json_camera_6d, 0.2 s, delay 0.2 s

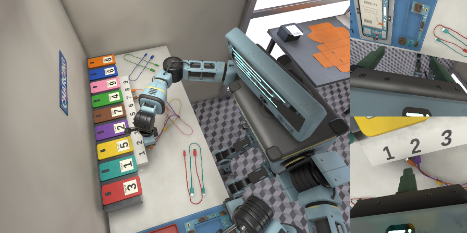R -125 131 1019, 0 54 84, -28 -81 52, 0. L 190 354 679, 0 54 84, -27 -81 52, 110. Base. Camera 1857, 0 -53 -85
{"right": {"position": [-0.125, 0.131, 1.019], "rotation": [-0.961, 0.233, -0.150, -0.277, -0.809, 0.519], "gripper": 0.000}, "left": {"position": [0.190, 0.354, 0.679], "rotation": [-0.962, 0.229, -0.151, -0.274, -0.810, 0.519], "gripper": 0.110}, "base": [0.000, 0.000, 0.000]}

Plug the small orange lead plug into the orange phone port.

{"right": {"position": [-0.126, 0.154, 1.060], "rotation": [-0.961, 0.234, -0.149, -0.278, -0.808, 0.519], "gripper": 0.000}, "left": {"position": [0.190, 0.354, 0.680], "rotation": [-0.962, 0.229, -0.150, -0.274, -0.810, 0.519], "gripper": 0.110}, "base": [0.000, 0.000, 0.000]}
